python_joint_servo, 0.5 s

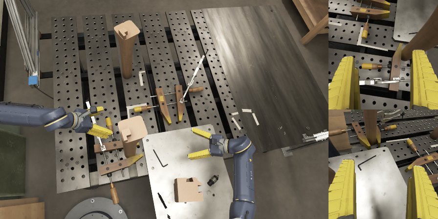R joints 78 45 -88 55 -67 102 -133, 672 -312 209, -14 82 -55, 98 19 3, 104. L joints 73 48 -79 122 -138 63 21, 592 100 234, 46 -53 -71, -68 -73 11, 104. Camera 343 -154 1198, 41 3 -91, 37 -92 14
right.servo_j([1.360, 0.791, -1.541, 0.953, -1.178, 1.779, -2.316])
right.gripper.move(0.104)
left.servo_j([1.275, 0.830, -1.387, 2.122, -2.406, 1.101, 0.368])
left.gripper.move(0.104)

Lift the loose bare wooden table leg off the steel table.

right.servo_j([1.335, 0.730, -1.457, 0.966, -1.083, 1.679, -2.172])
left.servo_j([1.241, 0.813, -1.318, 1.843, -2.371, 0.883, 0.276])
